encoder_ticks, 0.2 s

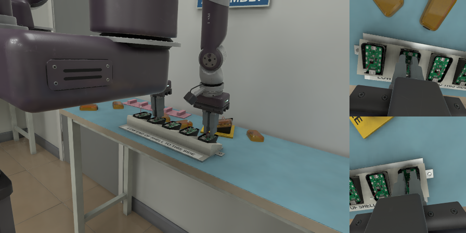R joints -8 24 58 85 81 -1 -74, 423 -144 64, 21 1 -98, 1 -100 -1, 11. L joints -18 54 7 111 9 1 9, 422 73 64, 11 -4 -99, 1 -100 4, 11. Torso joints 788. Base. Camera -181 -448 302, 77 57 -30, 61 -79 8
1961,2327,2712,3018,2972,2036,1206,11,1846,2659,2133,3315,2152,2056,2150,11,788,0,0,2048

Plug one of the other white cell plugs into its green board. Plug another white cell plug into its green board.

1960,2329,2723,3004,2971,2036,1209,11,1846,2655,2153,3300,2162,2055,2141,11,788,0,0,2048
